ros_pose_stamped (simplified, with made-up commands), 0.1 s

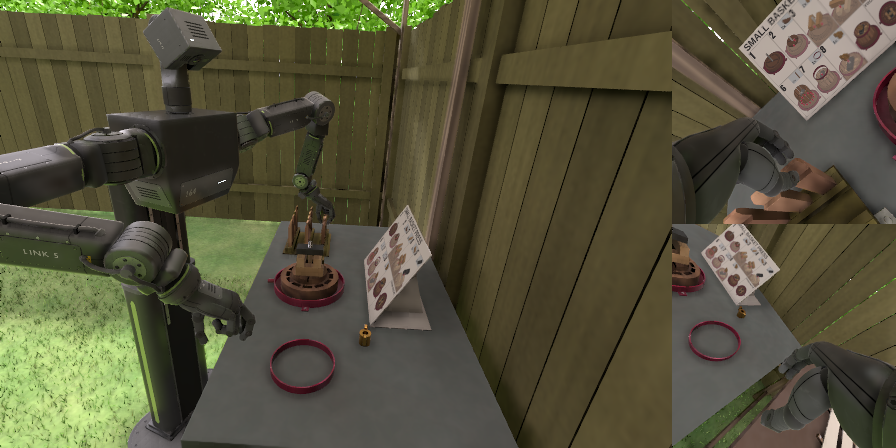R 433 -330 300, 0 1 -100, 76 65 1, 50, tips 13 8 105, 20 70 105, 5 71 105, -8 33 55, -17 32 50. L 232 537 152, 0 0 -100, -93 -36 0, 15, tips 13 -26 104, 20 -54 106, 5 -54 105, -8 -34 55, -17 -32 50. Base. Camera 773 -697 715, -34 86 -39, 92 39 5
right_pose: {position: {x: 0.4332, y: -0.3295, z: 0.3004}, orientation: {x: 0.420, y: 0.908, z: 0.003, w: 0.001}}
right_gripper: {position: 0.0498}
right_thumb: {thumb_x: 0.0125, thumb_y: 0.0080, thumb_z: 0.1047}
right_index: {index_x: 0.0199, index_y: 0.0704, index_z: 0.1052}
right_middle: {middle_x: 0.0050, middle_y: 0.0706, middle_z: 0.1054}
right_ring: {ring_x: -0.0081, ring_y: 0.0335, ring_z: 0.0553}
right_little: {little_x: -0.0175, little_y: 0.0324, little_z: 0.0498}
left_pose: {position: {x: 0.2319, y: 0.5373, z: 0.1519}, orientation: {x: -0.824, y: 0.567, z: 0.000, w: 0.000}}
left_gripper: {position: 0.0153}
left_thumb: {thumb_x: 0.0128, thumb_y: -0.0258, thumb_z: 0.1041}
left_index: {index_x: 0.0198, index_y: -0.0537, index_z: 0.1056}
left_middle: {middle_x: 0.0054, middle_y: -0.0536, middle_z: 0.1047}
left_ring: {ring_x: -0.0083, ring_y: -0.0336, ring_z: 0.0554}
left_little: {little_x: -0.0175, little_y: -0.0325, little_z: 0.0496}
base: {forward: 0.0000, left: 0.0000, turn_left: 0.000}

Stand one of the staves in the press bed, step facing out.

right_pose: {position: {x: 0.4332, y: -0.3294, z: 0.3004}, orientation: {x: 0.420, y: 0.908, z: 0.003, w: 0.001}}
right_gripper: {position: 0.0496}
right_thumb: {thumb_x: 0.0125, thumb_y: 0.0083, thumb_z: 0.1047}
right_index: {index_x: 0.0199, index_y: 0.0706, index_z: 0.1052}
right_middle: {middle_x: 0.0049, middle_y: 0.0704, middle_z: 0.1054}
right_ring: {ring_x: -0.0081, ring_y: 0.0335, ring_z: 0.0555}
right_little: {little_x: -0.0181, little_y: 0.0324, little_z: 0.0492}
left_pose: {position: {x: 0.2319, y: 0.5377, z: 0.1397}, orientation: {x: -0.824, y: 0.567, z: 0.000, w: 0.001}}
left_gripper: {position: 0.0085}
left_thumb: {thumb_x: 0.0128, thumb_y: -0.0290, thumb_z: 0.1050}
left_index: {index_x: 0.0198, index_y: -0.0491, index_z: 0.1054}
left_middle: {middle_x: 0.0054, middle_y: -0.0503, middle_z: 0.1048}
left_ring: {ring_x: -0.0083, ring_y: -0.0337, ring_z: 0.0562}
left_little: {little_x: -0.0176, little_y: -0.0325, little_z: 0.0505}
base: {forward: 0.0000, left: -0.0001, turn_left: 0.000}
